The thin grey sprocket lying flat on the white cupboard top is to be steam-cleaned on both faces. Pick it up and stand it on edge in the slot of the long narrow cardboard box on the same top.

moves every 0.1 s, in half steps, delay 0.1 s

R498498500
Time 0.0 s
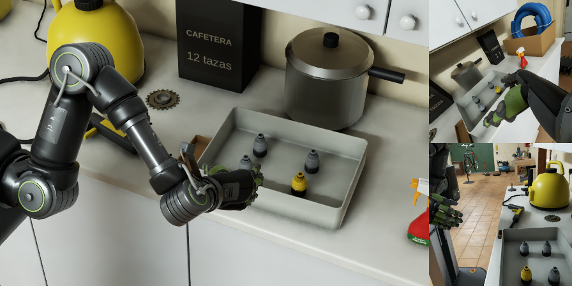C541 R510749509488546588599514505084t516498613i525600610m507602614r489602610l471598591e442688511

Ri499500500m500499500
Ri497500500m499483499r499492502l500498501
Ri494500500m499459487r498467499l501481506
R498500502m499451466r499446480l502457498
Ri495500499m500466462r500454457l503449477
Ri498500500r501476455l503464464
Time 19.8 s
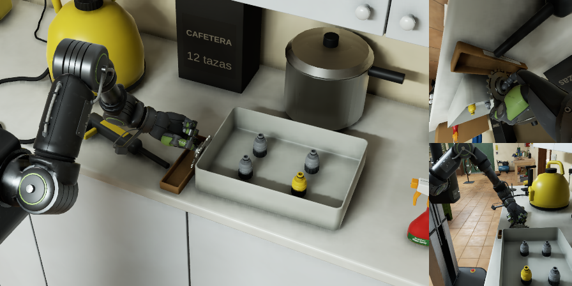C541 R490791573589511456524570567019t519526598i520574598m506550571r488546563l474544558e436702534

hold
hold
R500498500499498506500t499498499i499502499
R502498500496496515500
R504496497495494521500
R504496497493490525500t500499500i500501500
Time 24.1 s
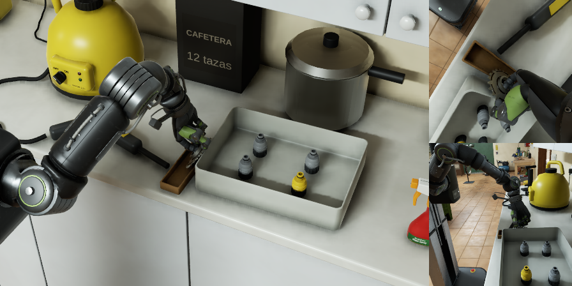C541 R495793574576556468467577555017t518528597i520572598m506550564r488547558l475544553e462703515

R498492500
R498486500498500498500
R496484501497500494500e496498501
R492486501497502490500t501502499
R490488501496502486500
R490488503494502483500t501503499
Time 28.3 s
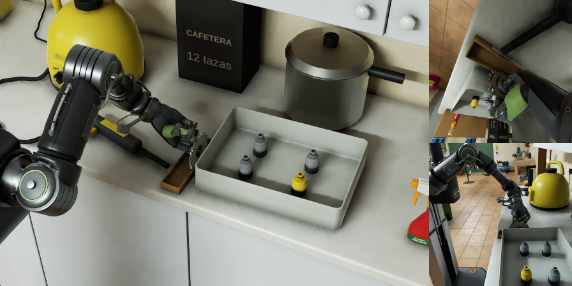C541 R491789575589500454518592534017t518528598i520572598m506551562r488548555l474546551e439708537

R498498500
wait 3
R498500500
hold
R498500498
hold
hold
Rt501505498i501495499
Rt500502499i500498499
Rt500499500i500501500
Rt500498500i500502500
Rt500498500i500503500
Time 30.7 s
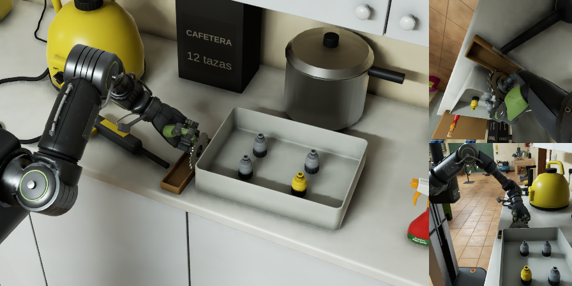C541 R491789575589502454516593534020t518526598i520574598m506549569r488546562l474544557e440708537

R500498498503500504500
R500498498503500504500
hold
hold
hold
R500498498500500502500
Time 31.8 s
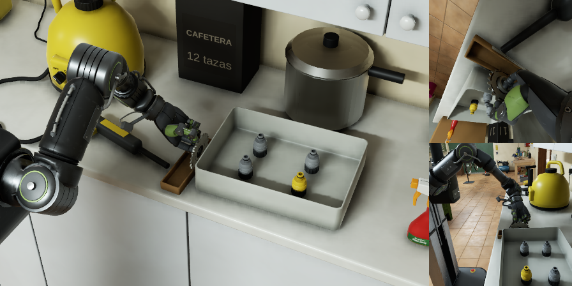C541 R492790575588509454510592537020t518526598i520574598m506549569r488546562l474544557e442706534

R500498498500500502500
hold
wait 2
R496498501
R494498501
R492498501r500500501
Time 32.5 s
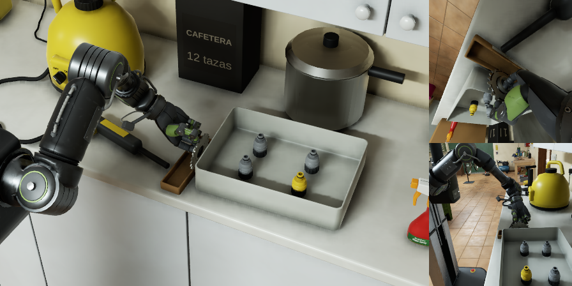C541 R492790575588509454510592537020t518526598i520574598m506549569r488546562l474544557e443706534

R490498501m500501501l500500501
R486498504
R485496506r500500501
R481496507m500500501
R479490509
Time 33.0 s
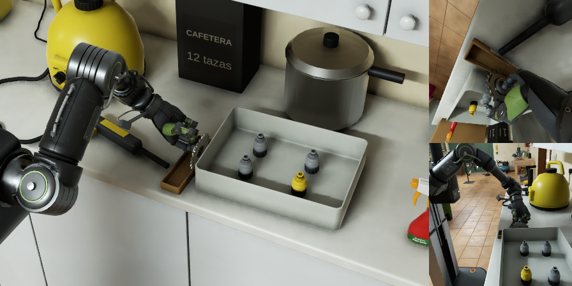C541 R489789576588509454510592537021t518526598i520574598m506550570r488546563l474544558e441706535

R475482511502500502500
R473466512505500509500
R473450510508500517500
R477436509511500521500
R477426509513500524500e525462448
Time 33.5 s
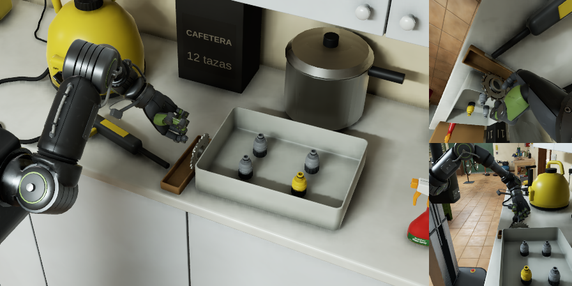C541 R484783578588516454504591540020t518526598i520574598m506550571r488546564l474544558e441702532

R481420507514500526500e531466443
R484418504511500525500e527472446
R488428504511500521500e520482457
R490444503508500517500
R494468501505500509500
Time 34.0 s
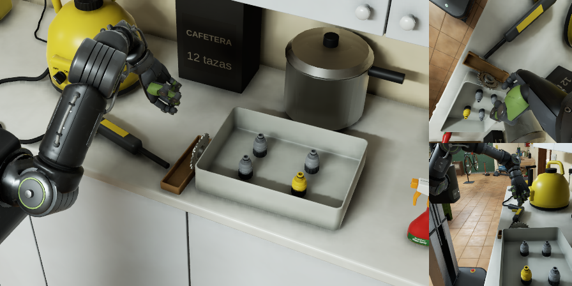C541 R479764580582540458484585550020t518526598i520574598m506550571r488546564l474544558e447694518

hold
hold
hold
hold
hold
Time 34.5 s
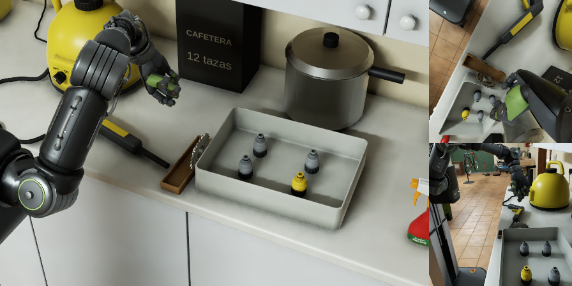C541 R479761581580544459480583552020t518526598i520574598m506550571r488546564l474544558e448693516

hold
hold
hold
hold
hold
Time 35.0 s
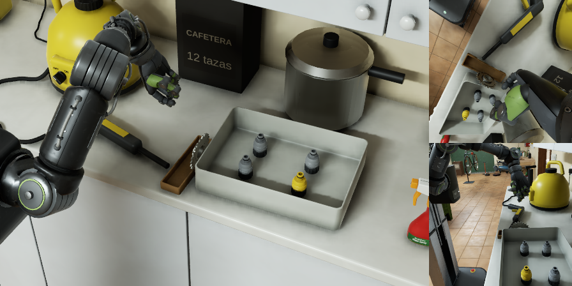C541 R479761581580544459481583552020t518526598i520574598m506550571r488546564l474544558e448693516

hold
hold
hold
hold
hold
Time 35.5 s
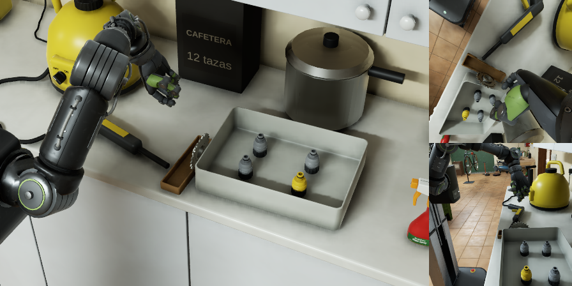C541 R479761581580544459481583552020t518526598i520574598m506550571r488546564l474544558e448693516

done
